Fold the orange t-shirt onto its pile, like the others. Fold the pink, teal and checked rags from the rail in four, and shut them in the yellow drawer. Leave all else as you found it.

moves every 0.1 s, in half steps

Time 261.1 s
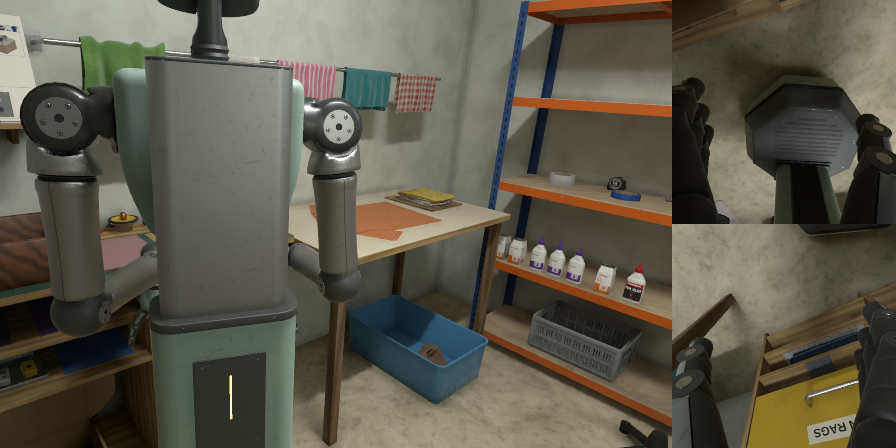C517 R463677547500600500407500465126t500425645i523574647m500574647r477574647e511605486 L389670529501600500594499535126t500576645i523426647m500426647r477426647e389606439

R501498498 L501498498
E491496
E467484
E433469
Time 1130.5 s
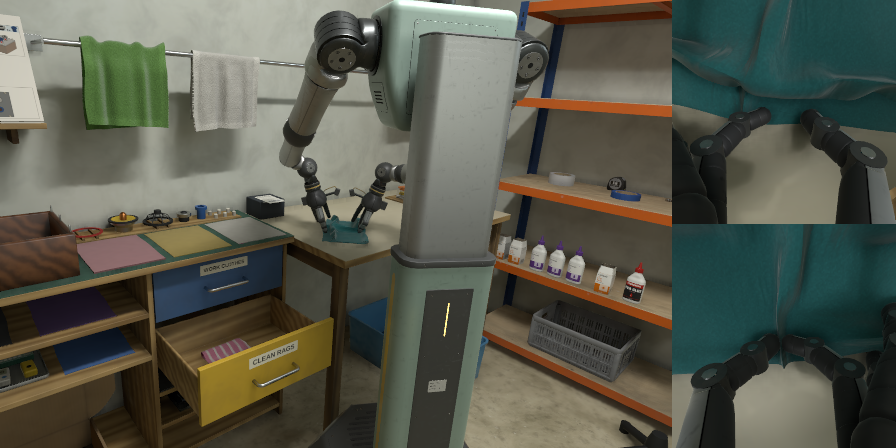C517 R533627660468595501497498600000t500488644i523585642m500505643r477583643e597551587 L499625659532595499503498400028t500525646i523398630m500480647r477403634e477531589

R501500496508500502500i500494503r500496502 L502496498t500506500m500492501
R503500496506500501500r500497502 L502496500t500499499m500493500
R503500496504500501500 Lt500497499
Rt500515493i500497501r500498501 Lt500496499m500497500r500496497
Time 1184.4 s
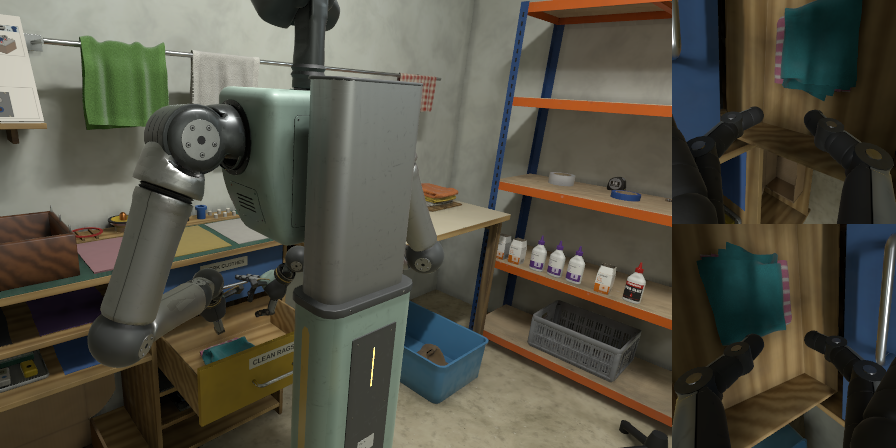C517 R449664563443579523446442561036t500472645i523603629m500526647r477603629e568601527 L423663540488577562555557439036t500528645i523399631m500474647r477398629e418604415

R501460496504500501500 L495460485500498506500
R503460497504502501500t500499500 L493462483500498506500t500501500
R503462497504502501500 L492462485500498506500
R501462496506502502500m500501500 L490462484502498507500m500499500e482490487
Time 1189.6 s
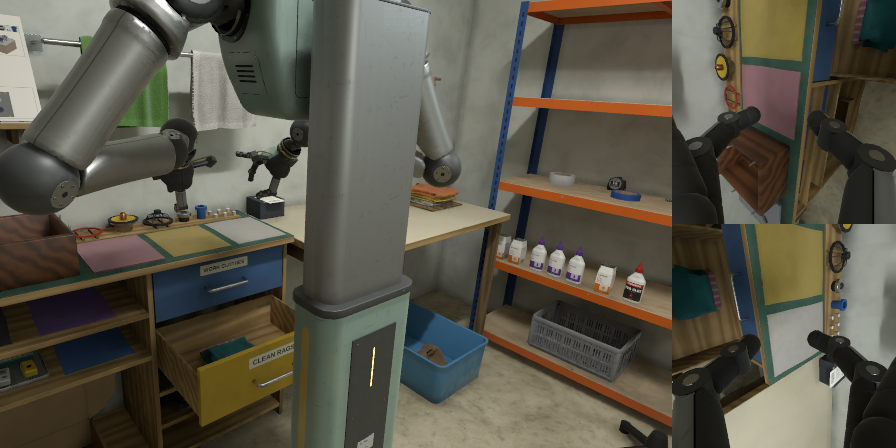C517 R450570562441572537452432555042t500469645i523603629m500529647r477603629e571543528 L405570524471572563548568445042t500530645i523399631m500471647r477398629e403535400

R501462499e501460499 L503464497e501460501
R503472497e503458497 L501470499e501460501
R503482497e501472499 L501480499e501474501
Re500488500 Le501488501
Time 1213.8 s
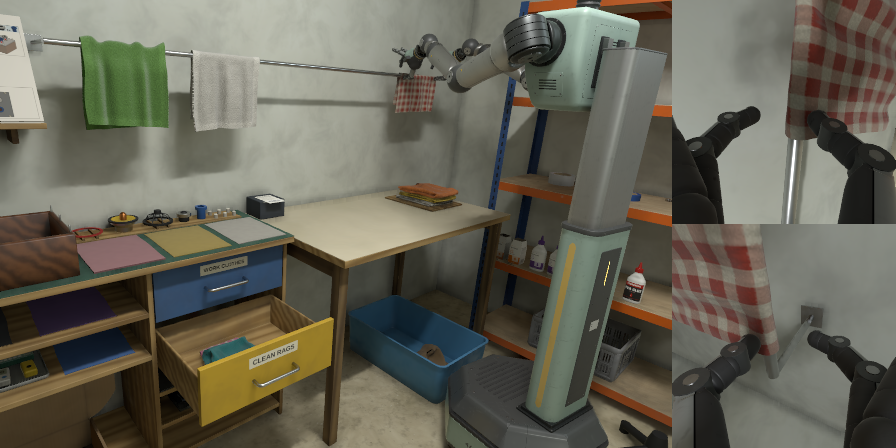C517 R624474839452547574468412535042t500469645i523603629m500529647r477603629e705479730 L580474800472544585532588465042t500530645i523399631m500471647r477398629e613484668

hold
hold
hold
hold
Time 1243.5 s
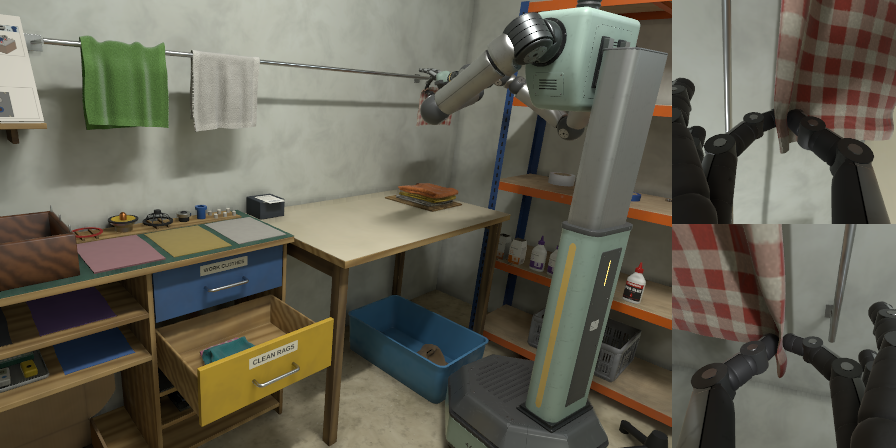C517 R641496794441528576479404519000t500488644i523578645m500505645r477578645e741524708 L601495749453526584521596482000t500511644i523419644m500493646r477419644e587511638

R489530484498494499500 L496530476497492498500
R489530484498494499500 L498532477497494498500e494494501
R488530485498494499500 L498530477498494499500
R489532484497494498500 L496530476497496498500
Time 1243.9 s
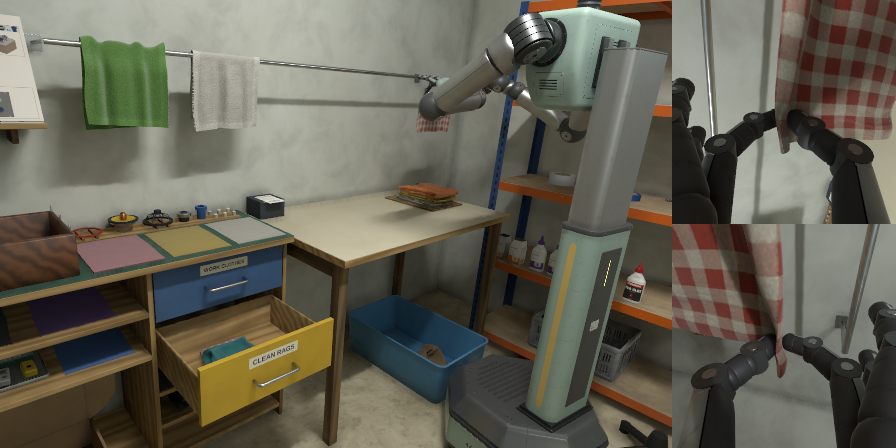C517 R639502792439529573477404519000t500488644i523578645m500505645r477578645e742526706 L600501746450528582523596481000t500511644i523419644m500493646r477419644e585509638

R489530484498492496500 L499530476
R491530485498492496500 L499530476495500497500
R492530483495494497500 L499530476
R492530483495494497500 L499530476497500498500
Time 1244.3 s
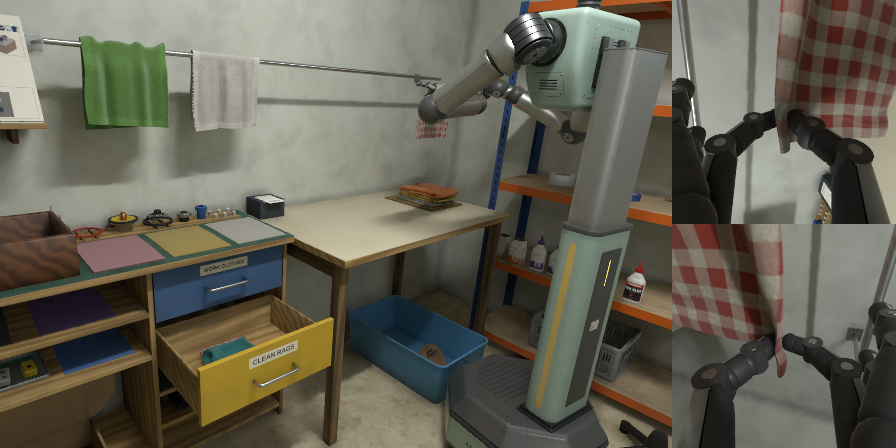C517 R637510789435533569474406520000t500488644i523578645m500505645r477578645e743527704 L599509741449531580525595478000t500511644i523419644m500493646r477419644e584512635

R491530485497492498500 L501530477495500497500
R492530483497492498500 L501530477495500497500
R492532483495492497500 L499532476497500498500
R492532483496492495500 L499530476497500498500e493512474
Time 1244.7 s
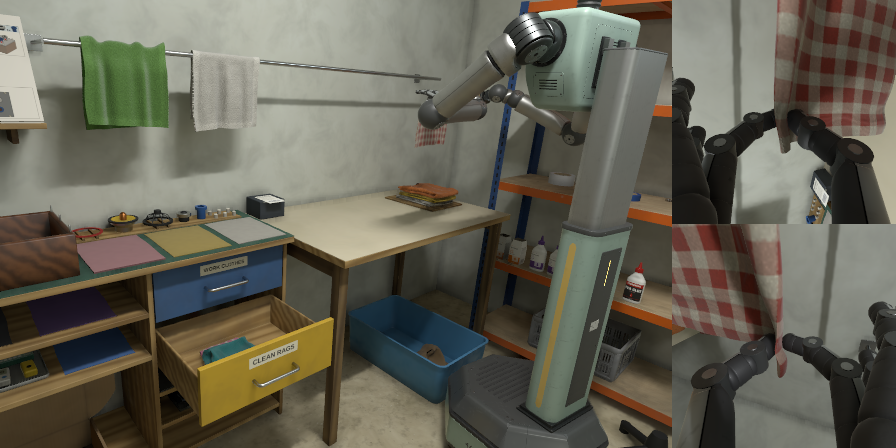C517 R635517786432536564471407522000t500488644i523578645m500505645r477578645e743529702 L599516737450535579526593475000t500511644i523419644m500493646r477419644e584516630

R493530481497492498500 L501532477495500497500e492510476
R495530482497494498500 L501530477
R495530482497494498500 L501530477497500498500
R495532482495492497500 L501530477495500497500
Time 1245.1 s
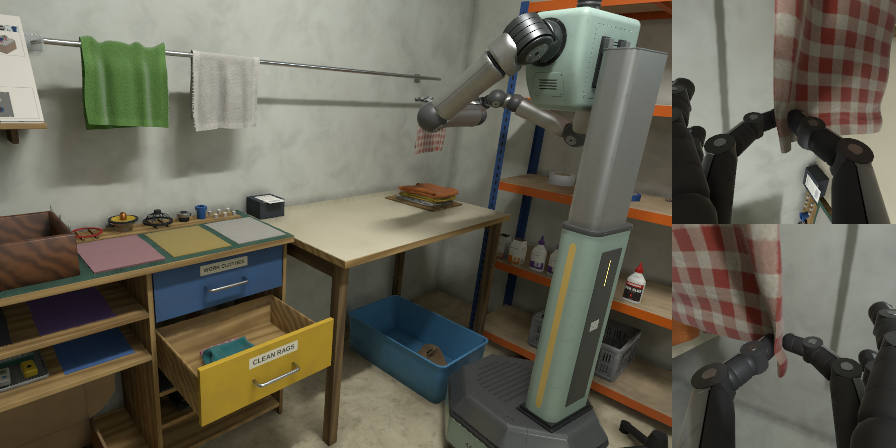C517 R634524783430539560468408522000t500488644i523578645m500505645r477578645e744530701 L599523733451538578528592473000t500511644i523419644m500493646r477419644e583518625

R495532482496492495500 L501530477
R496528483498494496500 L502528478497500498500
R495524485497494498500 L503524481497502498500
R499520487 L504520483
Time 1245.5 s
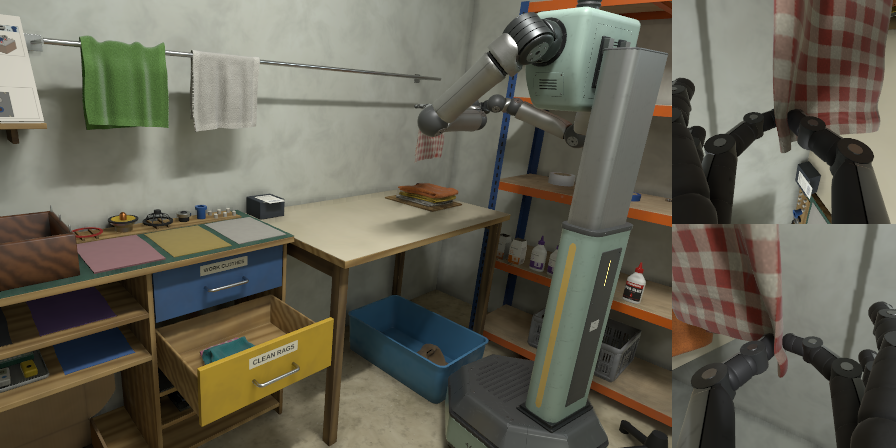C517 R633531779428543555464410523000t500488644i523578645m500505645r477578645e745530699 L599530729452541577529591470000t500511644i523419644m500493646r477419644e582521620

R499514490498496499500 L501514487498500499500
L503506492
R499500497
hold
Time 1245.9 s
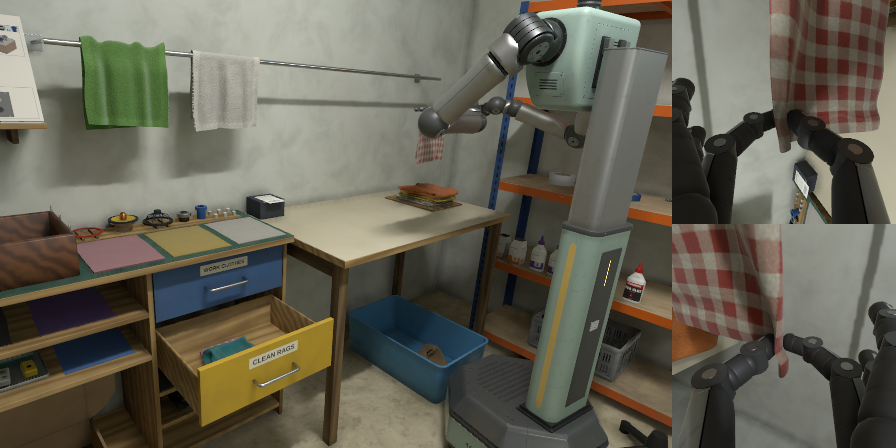C517 R632534778427543553463410524000t500488644i523578645m500505645r477578645e745530699 L599533727452542577530590469000t500511644i523419644m500493646r477419644e582521618

hold
hold
hold
hold
L504496498
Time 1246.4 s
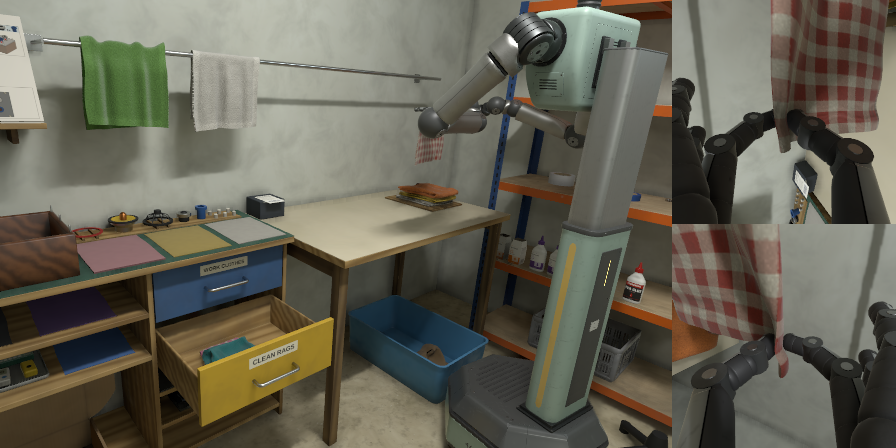C517 R632534778427543553463410524000t500488644i523578645m500505645r477578645e745530699 L599533727452542577530590469000t500511644i523419644m500493646r477419644e583521618

hold
hold
hold
L500498496
B500501503
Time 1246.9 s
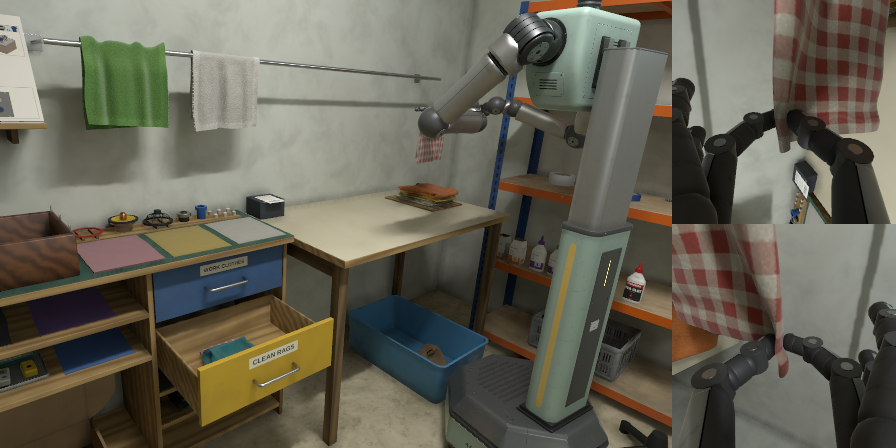C517 R632534778427543553463410524000t500488644i523578645m500505645r477578645e745530699 L599532728452542577530590469000t500511644i523419644m500493646r477419644e583521619

B501503507
B502505511
B502506513
B502507515
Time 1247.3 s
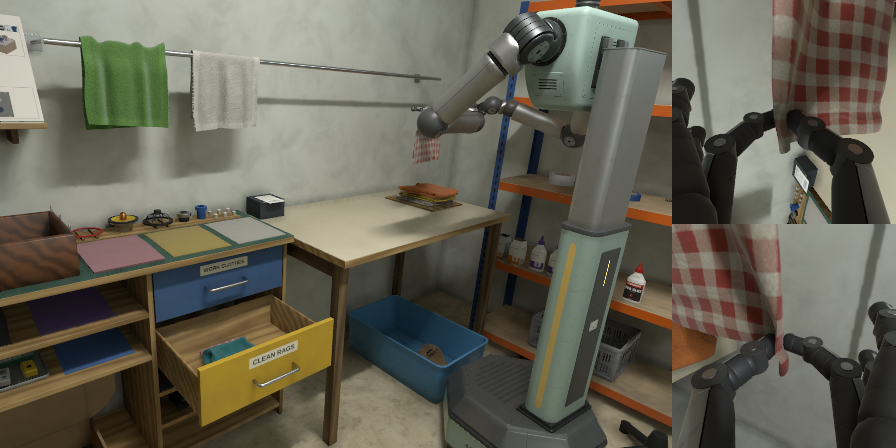C517 R626534776426543551463410523000t500488644i523578645m500505645r477578645e740530700 L594532724450542576531590470000t500511644i523419644m500493646r477419644e580521615

B502507515
B502506514
B502505512
B502503508
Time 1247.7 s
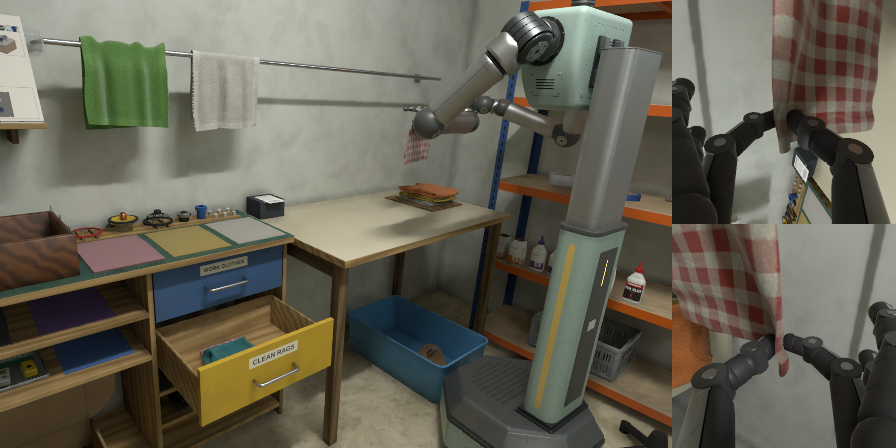C517 R615534772424543548462410521000t500488644i523578645m500505645r477578645e734530701 L586532719447542573532590471000t500511644i523419644m500493646r477419644e577521609

B501502504
hold
hold
B500500501
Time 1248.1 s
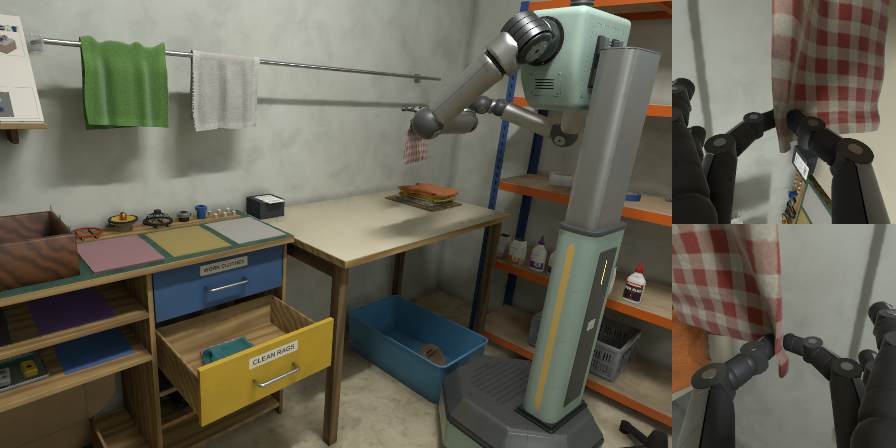C517 R614534771423543547462410521000t500488644i523578645m500505645r477578645e732530701 L585533718446542573532590471000t500511644i523419644m500493646r477419644e577521608

B500501502
B500501503
B501501503
B501502504
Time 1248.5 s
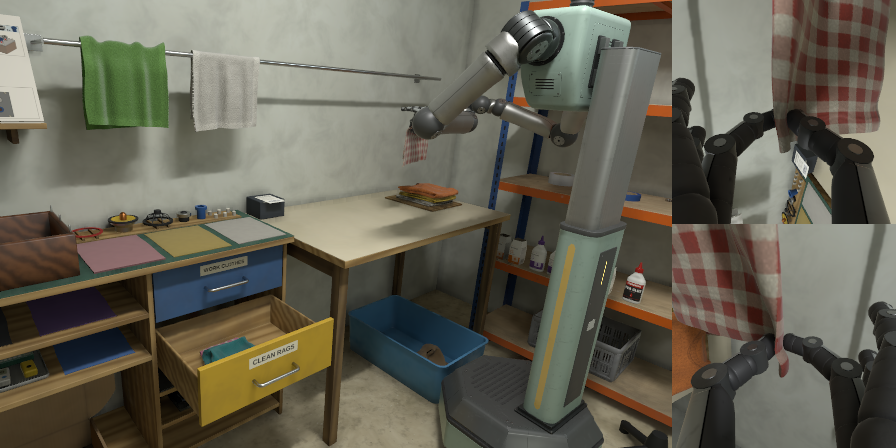C517 R612534771423543547462410520000t500488644i523578645m500505645r477578645e731530702 L584532718446542573532590472000t500511644i523419644m500493646r477419644e576521607

B501502504
B501502505
B501502505
B501503506
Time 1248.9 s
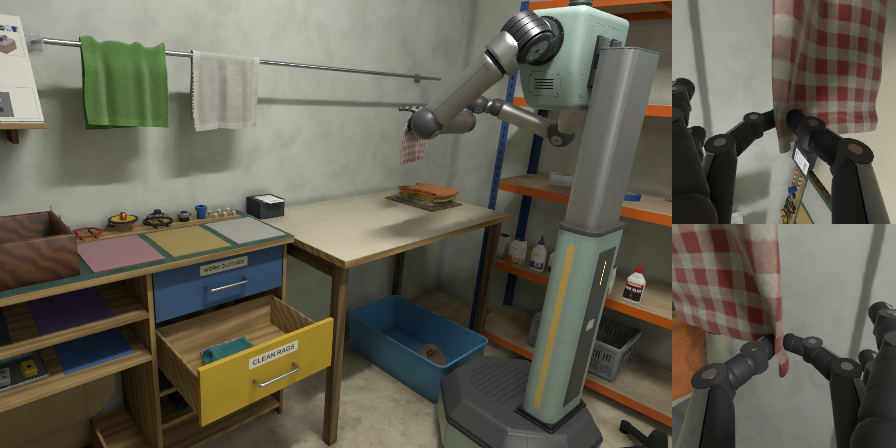C517 R609534769422543546461410520000t500488644i523578645m500505645r477578645e729530702 L581532716445542572533590472000t500511644i523419644m500493646r477419644e575521606

B501503506
B501503506
B501503507
B501503508
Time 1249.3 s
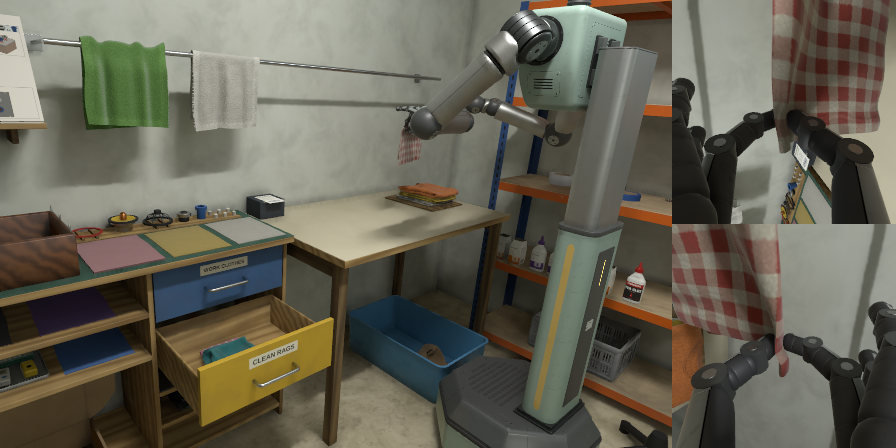C517 R604534767421543544461410519000t500488644i523578645m500505645r477578645e726530702 L577532713443542571533590473000t500511644i523419644m500493646r477419644e574521603

B501503508
B501503508
B501504508
B501504508
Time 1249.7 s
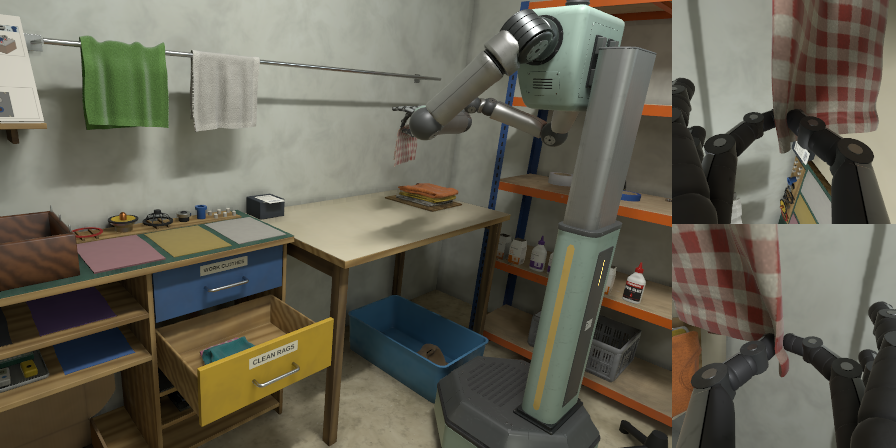C517 R599534765420543542460410518000t500488644i523578645m500505645r477578645e722530703 L574532710442542570534590473000t500511644i523419644m500493646r477419644e573521600

B501504508
B501504509
B502504509
B502504509
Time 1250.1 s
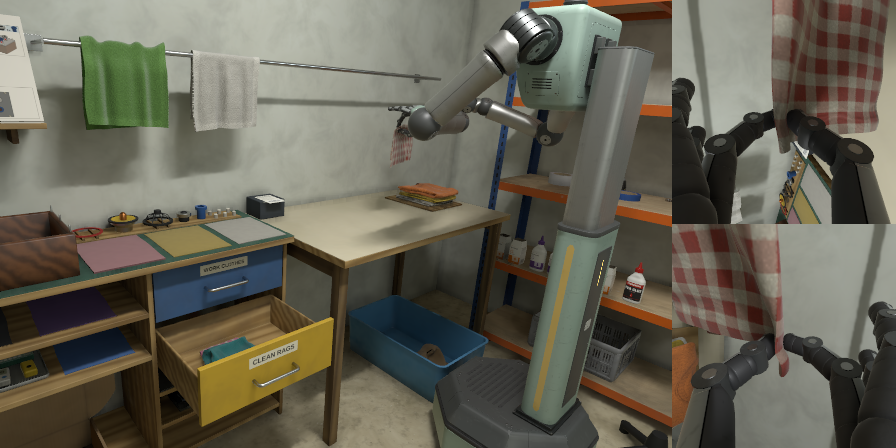C517 R593534762419543540460410517000t500488644i523578645m500505645r477578645e717530703 L569532706440542568535590474000t500511644i523419644m500493646r477419644e571521596

B500500500
hold
hold
hold
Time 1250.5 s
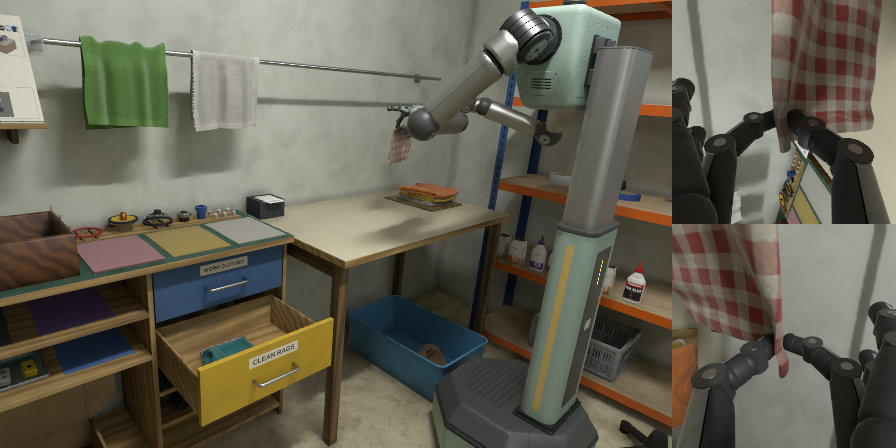C517 R593534762419543540460410517000t500488644i523578645m500505645r477578645e717530703 L569532706440542568535590474000t500511644i523419644m500493646r477419644e571521596

hold
hold
hold
hold
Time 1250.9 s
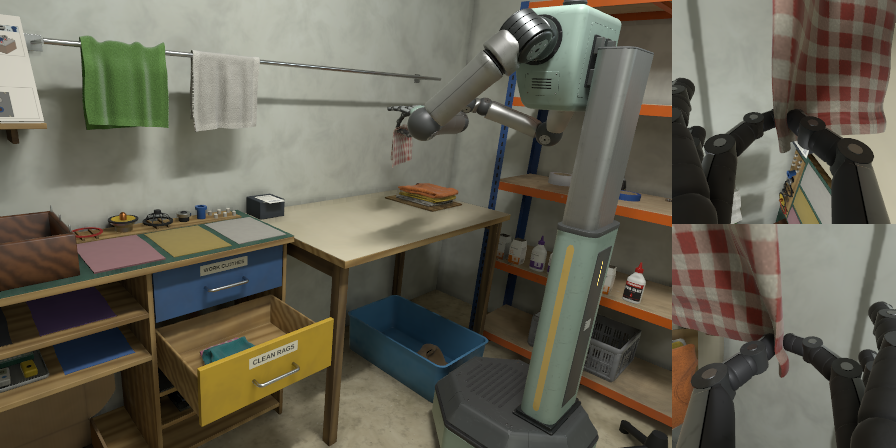C517 R592534762419544540460410517000t500488644i523578645m500505645r477578645e717530703 L568533706440542568535590474000t500511644i523419644m500493646r477419644e571521596

hold
hold
hold
hold
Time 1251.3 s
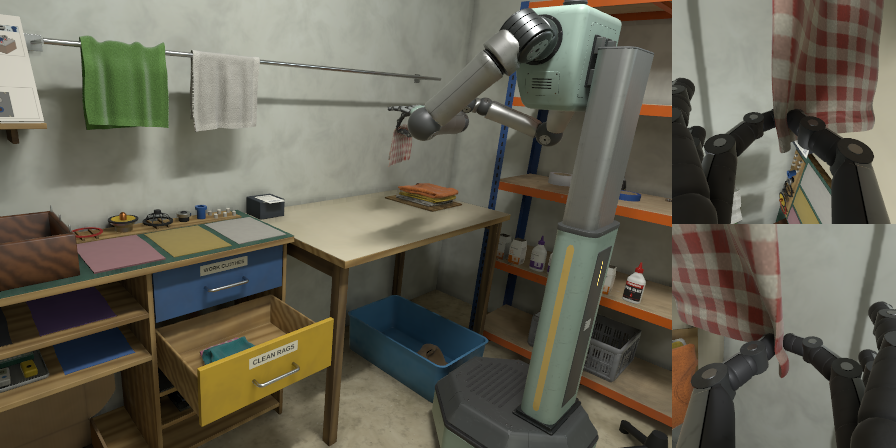C517 R593534762419543540460410517000t500488644i523578645m500505645r477578645e717530703 L569532706440542568535590474000t500511644i523419644m500493646r477419644e571521596

hold
hold
hold
hold
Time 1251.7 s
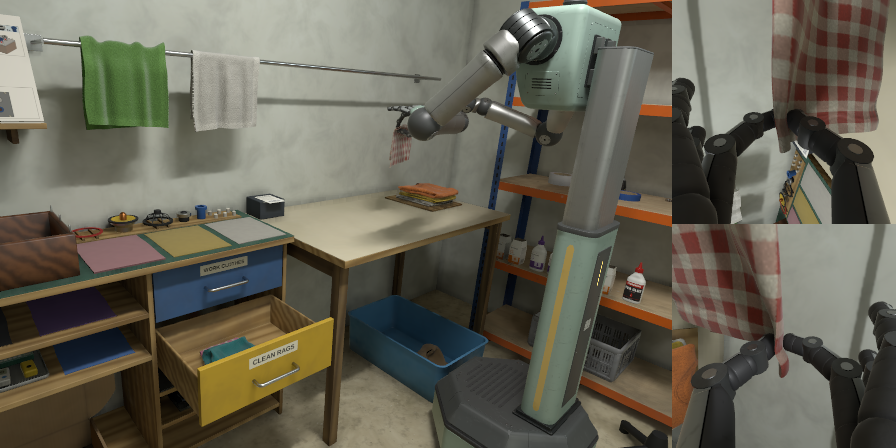C517 R593534762419543540460410517000t500488644i523578645m500505645r477578645e717530703 L569533706440542568535590474000t500511644i523419644m500493646r477419644e571521596

B500499499
B499498495
B499497492
B499496491
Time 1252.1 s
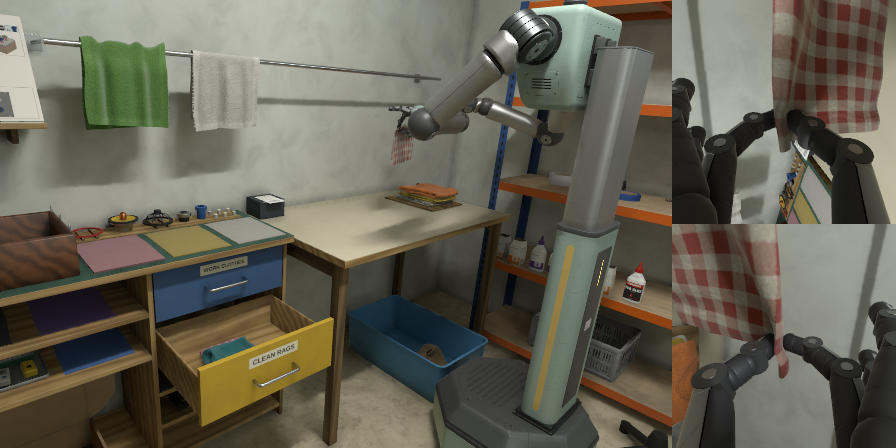C517 R595534763420544541460410518000t500488644i523578645m500505645r477578645e719530703 L570533708441542569535590474000t500511644i523419644m500493646r477419644e572521598

B500500500
hold
hold
hold
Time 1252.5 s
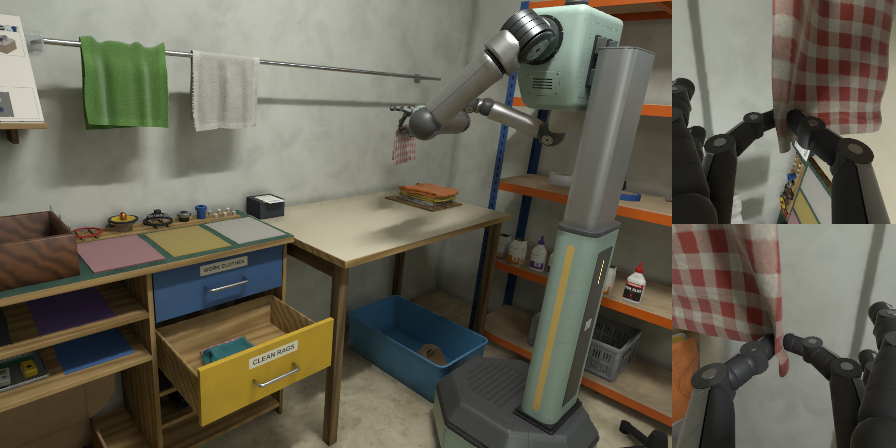C517 R596534763420543541460410518000t500488644i523578645m500505645r477578645e719530703 L571532708441542569534590474000t500511644i523419644m500493646r477419644e572521598

hold
hold
hold
hold
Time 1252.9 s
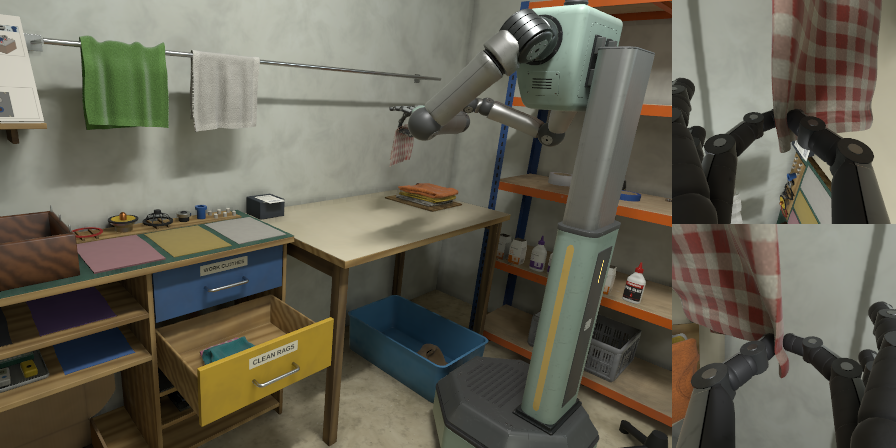C517 R596534763420543541460410518000t500488644i523578645m500505645r477578645e719530703 L571532708441542569534590474000t500511644i523419644m500493646r477419644e572521598

hold
hold
hold
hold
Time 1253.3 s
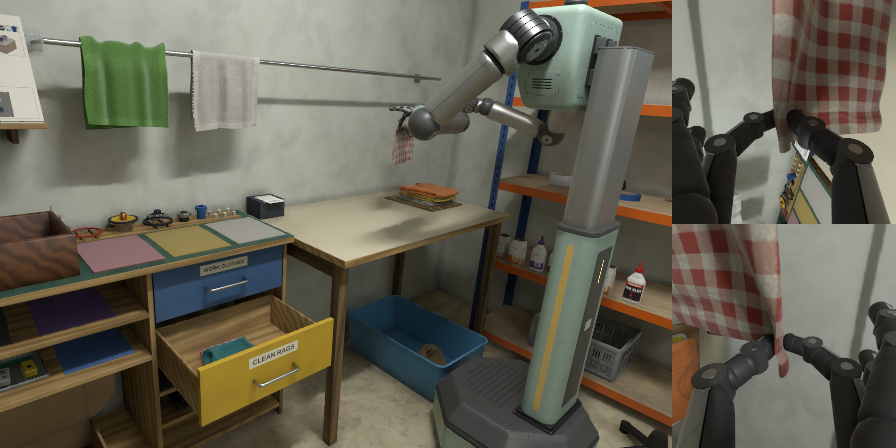C517 R595534763420543541460410518000t500488644i523578645m500505645r477578645e719530703 L571532708441542569534590474000t500511644i523419644m500493646r477419644e572521598

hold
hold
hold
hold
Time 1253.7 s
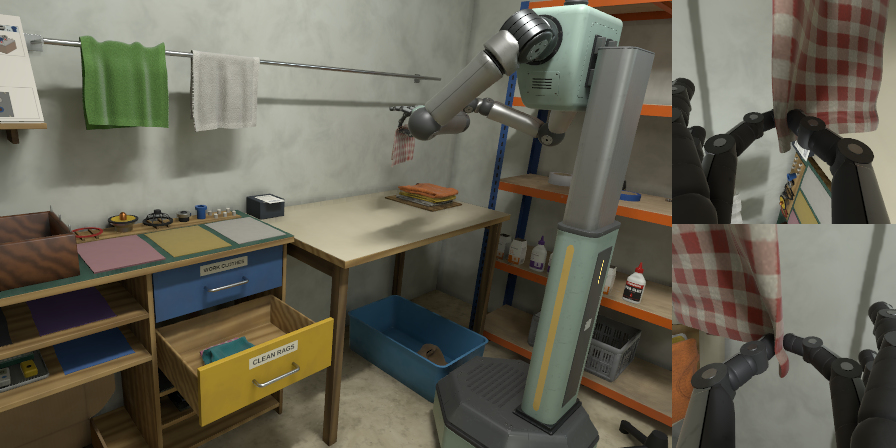C517 R596534763420543541460410518000t500488644i523578645m500505645r477578645e719530703 L571532708441542569534590474000t500511644i523419644m500493646r477419644e572521598

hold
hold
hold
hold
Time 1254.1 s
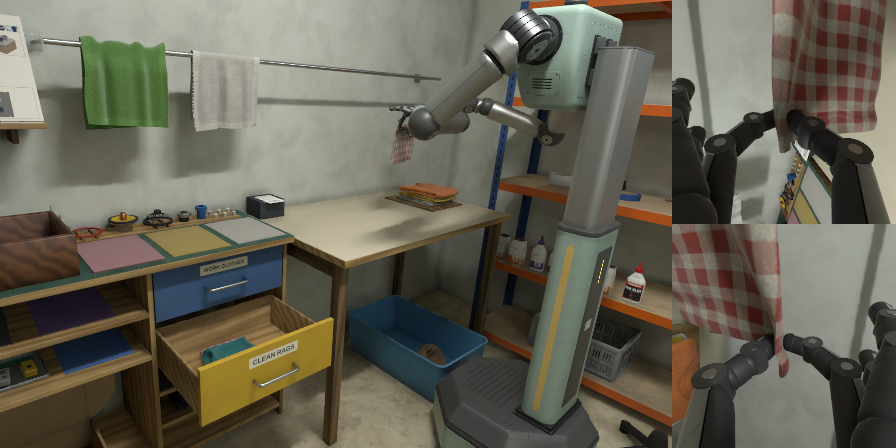C517 R595534763420543541460410518000t500488644i523578645m500505645r477578645e719530703 L571532708441542569534590474000t500511644i523419644m500493646r477419644e572521598

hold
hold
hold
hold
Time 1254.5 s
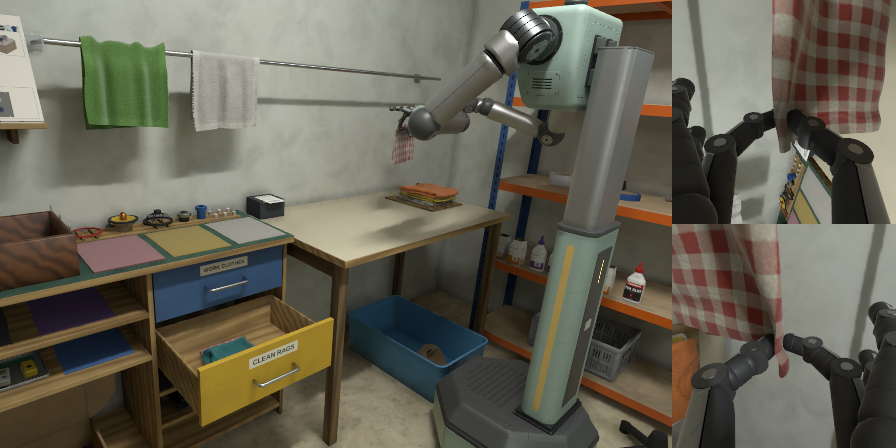C517 R595534763420543541460410518000t500488644i523578645m500505645r477578645e719530703 L571532708441542569534590474000t500511644i523419644m500493646r477419644e572521598

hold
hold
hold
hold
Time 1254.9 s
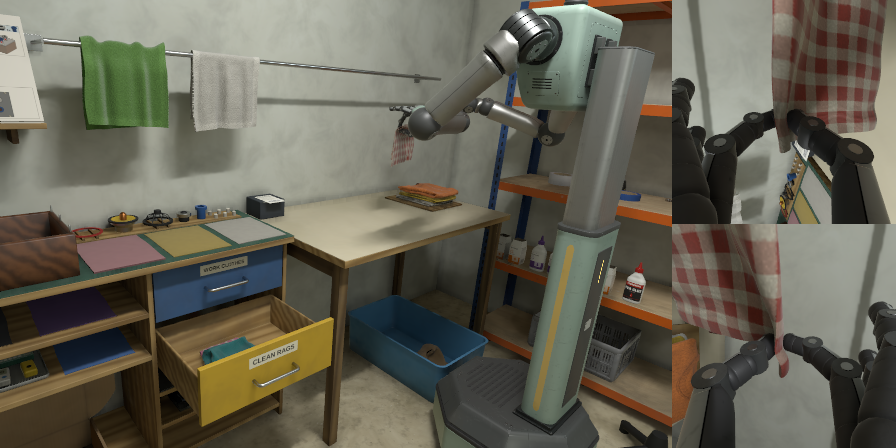C517 R595534763420543541460410518000t500488644i523578645m500505645r477578645e719530703 L571532708441542569534590474000t500511644i523419644m500493646r477419644e572521598

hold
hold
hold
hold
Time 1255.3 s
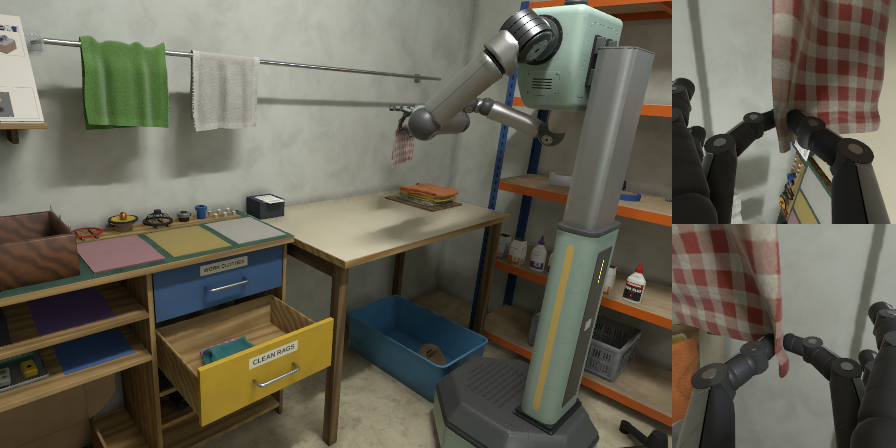C517 R595534763420543541460410518000t500488644i523578645m500505645r477578645e719530703 L571532708441542569534590474000t500511644i523419644m500493646r477419644e572521598

B500502501
B497511508
B493525519
B490537529
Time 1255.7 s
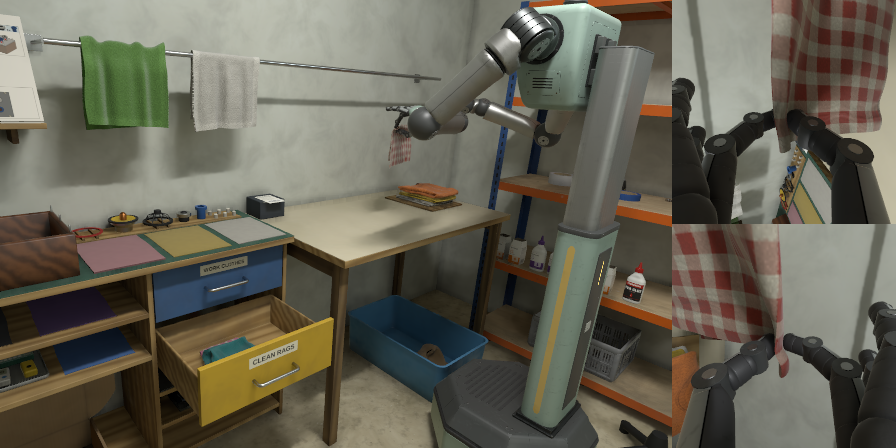C517 R587534756418543538460410517000t500488644i523578645m500505645r477578645e714530700 L564533699438543566535590475000t500511644i523419644m500493646r477419644e569521591

B489541532
B490534526
B494519515
B500506509
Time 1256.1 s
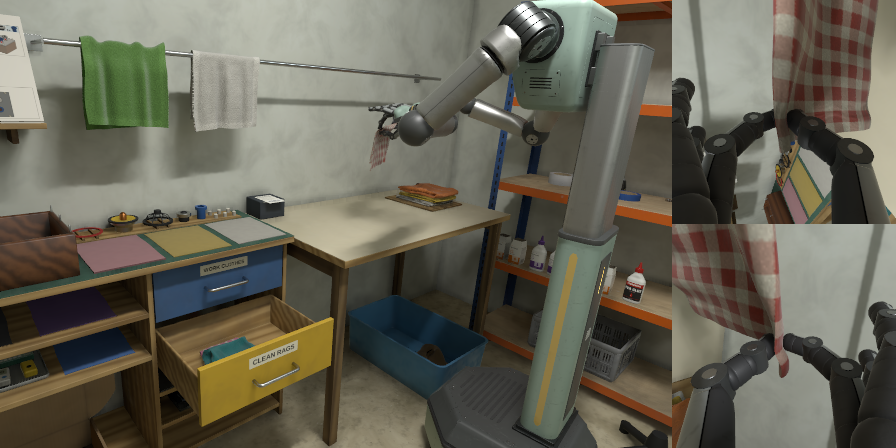C517 R567533733416544533458410512000t500488644i523578645m500505645r477578645e698531689 L548532675434542563538590479000t500511644i523419644m500493646r477419644e562521569

B505503517
B509508534
B512515550
Lt500495498i500501500m500508497r500501500 B514521561
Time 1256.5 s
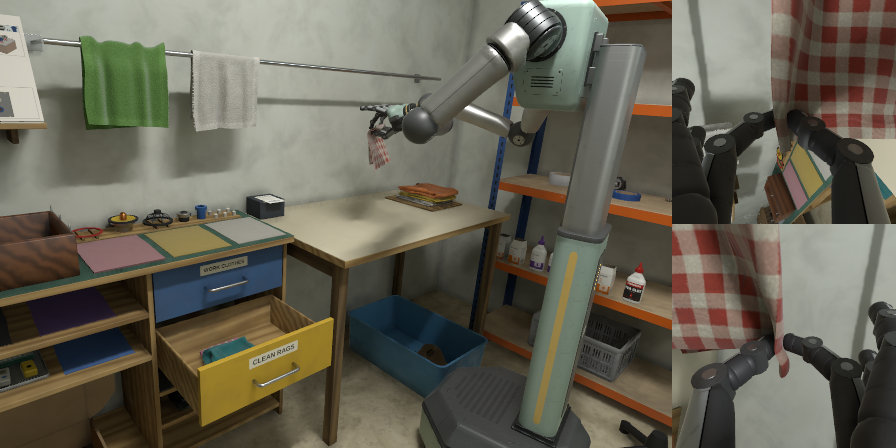C517 R547534725413543522458410509000t500488644i523578645m500505645r477578645e684530691 L535532665427542554539590481000t500511644i523419644m500493646r477419644e560521559

Lm500507497 B514524566
B514523564
B513519558
B510514547
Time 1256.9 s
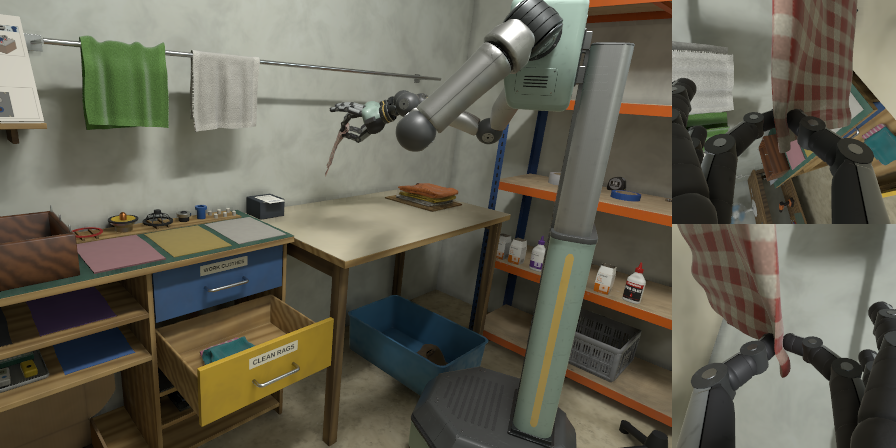C517 R514533695410544508456410501000t500488644i523578645m500505645r477578645e653531687 L512533634420542541542590489000t500511644i523420644m500493646r477420644e555521534

B506509532
B503504514
Lr500499500
hold
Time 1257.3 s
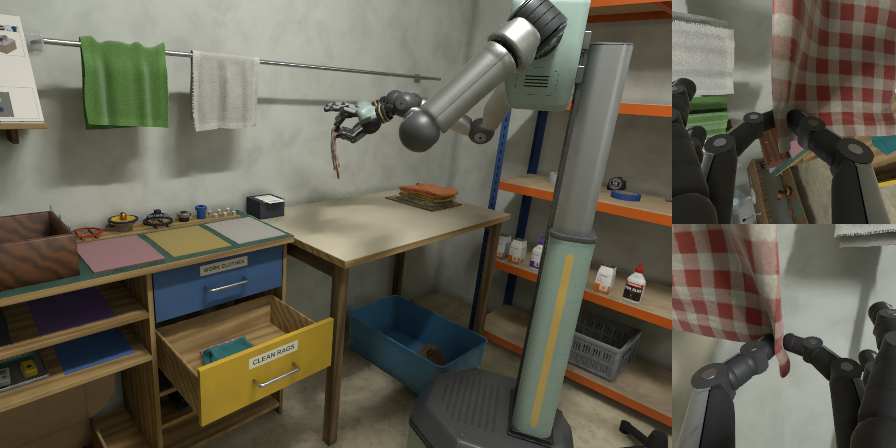C517 R506534686410543503456410499000t500488644i523578645m500505645r477578645e644531685 L507532626417542537542590492000t500511644i523420644m500493646r477420644e556521527

hold
hold
hold
hold
